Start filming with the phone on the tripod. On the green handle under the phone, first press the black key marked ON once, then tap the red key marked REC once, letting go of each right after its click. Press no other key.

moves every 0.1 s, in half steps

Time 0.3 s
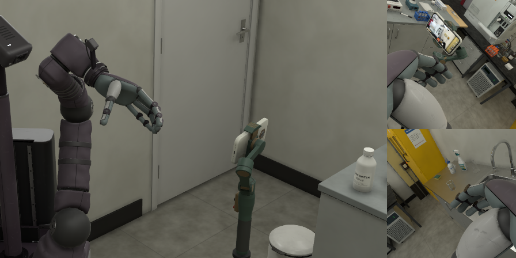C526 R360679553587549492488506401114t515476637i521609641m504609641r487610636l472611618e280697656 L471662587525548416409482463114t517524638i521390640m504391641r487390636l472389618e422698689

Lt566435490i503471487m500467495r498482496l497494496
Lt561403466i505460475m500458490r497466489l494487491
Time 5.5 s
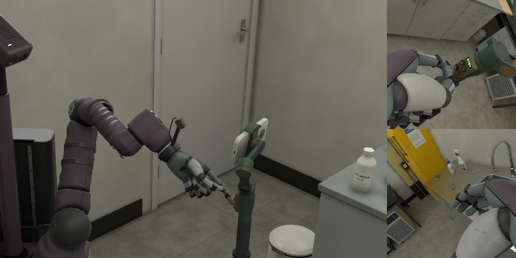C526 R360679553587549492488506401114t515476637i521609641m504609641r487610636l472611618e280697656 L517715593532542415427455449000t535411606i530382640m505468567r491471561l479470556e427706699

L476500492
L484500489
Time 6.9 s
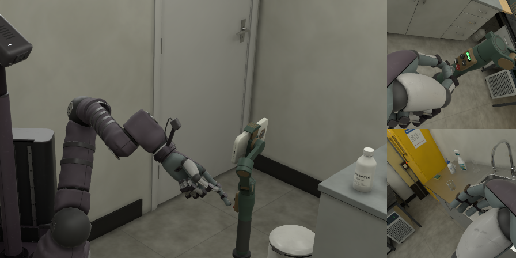C526 R360679553587549492488506401114t515476637i521609641m504609641r487610636l472611618e280697656 L515715591532542415427455450000t535411606i530382640m505468567r491471561l479470556e426705699

L519500480
L515500485
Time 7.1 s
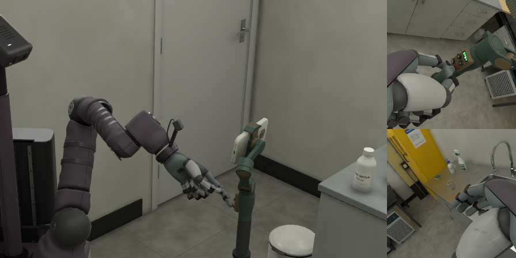C526 R360679553587549492488506401114t515476637i521609641m504609641r487610636l472611618e280697656 L517715589532542415427455450000t535411606i530382640m505468567r491471561l479470556e427704697

hold
L500502498
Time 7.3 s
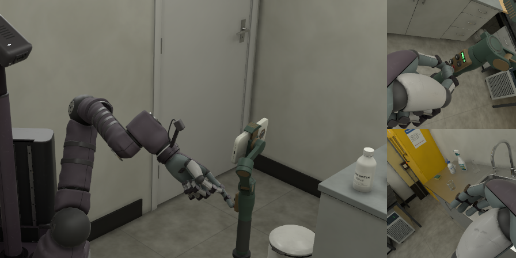C526 R359679553587549492488506401114t515476637i521609641m504609641r487610636l472611618e280697656 L517715589533543416427455449000t535411606i528383641m505468567r491471561l479470556e427703697

L489502508e499514515
L478502521
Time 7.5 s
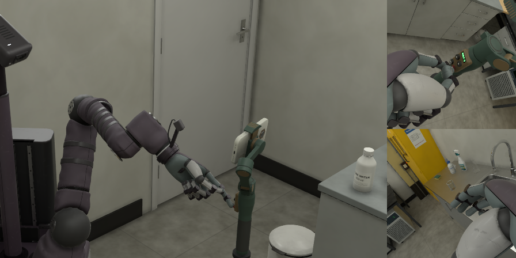C526 R359679553587549492488506401114t515476637i521609641m504609641r487610636l472611618e280697656 L517715589533543416427455449000t535411606i529383641m505468567r491471561l479470556e427704697

L471502528i502499499
L474500525i500500499
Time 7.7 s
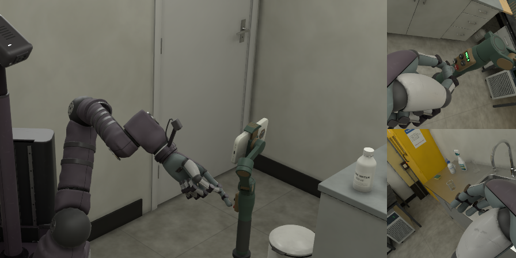C526 R360679553587549492488506401114t515476637i521609641m504609641r487610636l472611618e280697656 L515715591532542415427455449000t535411606i530383640m505468567r491471561l479470556e426706699

hold
hold
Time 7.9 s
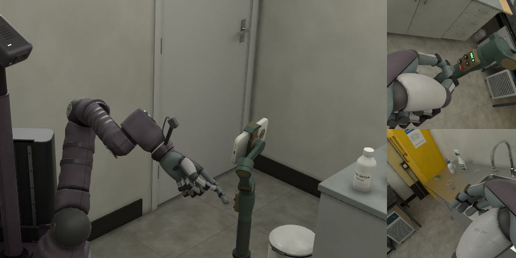C526 R360679553587549492488506401114t515476637i521609641m504609641r487610636l472611618e280697656 L513715593532542415427455450000t535411606i530383640m505468567r491471561l479470556e425707701

hold
hold
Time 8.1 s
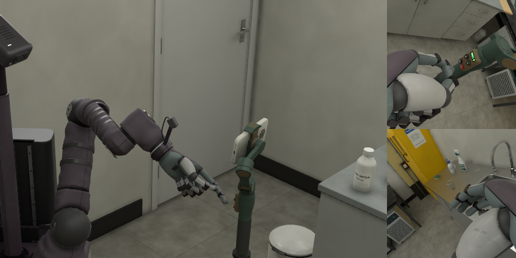C526 R360679553587549492488506401114t515476637i521609641m504609641r487610636l472611618e280697656 L513715593532542415427455450000t535411606i530383640m505468567r491471561l479470556e425708701

hold
L476500511
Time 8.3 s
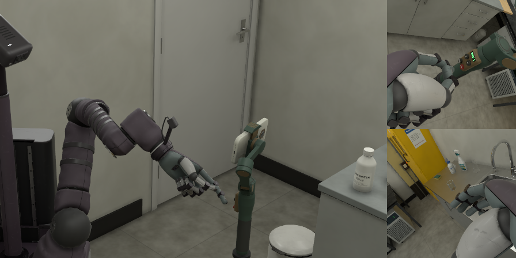C526 R360679553587549492488506401114t515476637i521609641m504609641r487610636l472611618e280697656 L513715593532542415427455450000t535411606i530383640m505468567r491471561l479470556e425708701

L451500520
L419498532e463544540
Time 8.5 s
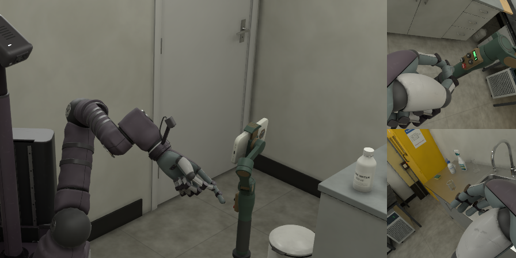C526 R360679553587549492488506401114t515476637i521609641m504609641r487610636l472611618e280697656 L510715594532542415427455449000t535411606i530383640m505468567r491471561l479470556e423709703

L395498537e469562553
L389500538e474566554
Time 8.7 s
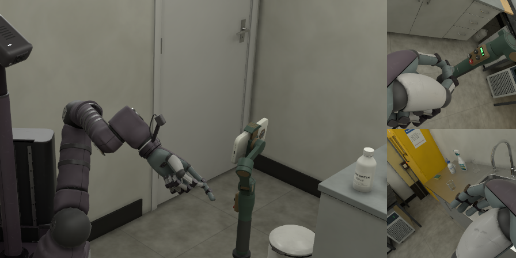C526 R360679553587549492488506401114t515476637i521609641m504609641r487610636l472611618e280697656 L503715597532542415427455449000t535411606i530383640m505468567r491471561l479470556e420713706

L395500535e476562545
L414500529e478548533
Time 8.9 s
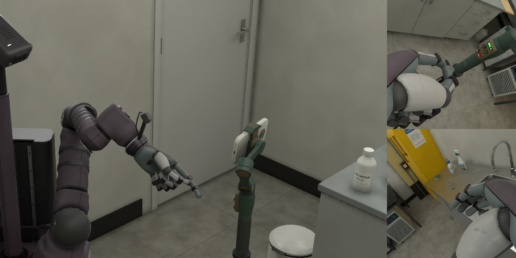C526 R360679553587549492488506401114t515476637i521609641m504609641r487610636l472611618e280697656 L494715600533542415427455449000t535411606i530383640m505468567r491471561l479470556e418718710

R502500498 L435500521e482536524
L460500512
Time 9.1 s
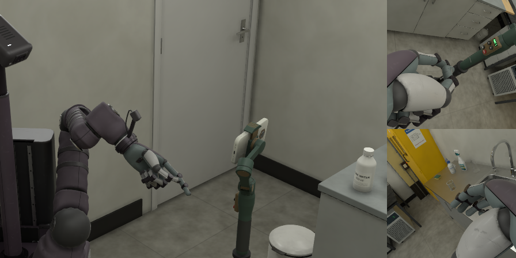C526 R359679553587549492488506401114t515476637i521609641m504609641r487610636l472611618e280697656 L488715602533542415427455449000t535411606i529383640m505468567r491471561l479470556e416721712

hold
hold
